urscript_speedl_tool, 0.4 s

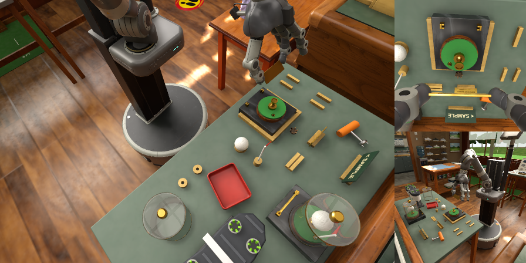R 162 440 430, 25 94 -24, 73 -2 68, 71, tips 0 -48 175, 30 95 176, 0 46 178, -30 95 176. Base. Camera 1501, -7 88 48, 100 8 0

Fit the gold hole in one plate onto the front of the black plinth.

speedl(in_tool([0.068, -0.004, 0.100, 0.00, 1.11, 0.03]), a=5)
rq_move(162)
set_thumb([0.000, 0.000, 0.000])
set_index([0.000, 0.000, 0.000])
set_middle([0.000, 0.000, 0.000])
set_ring([0.000, 0.000, 0.000])
set_base([0.000, 0.000, 0.000])
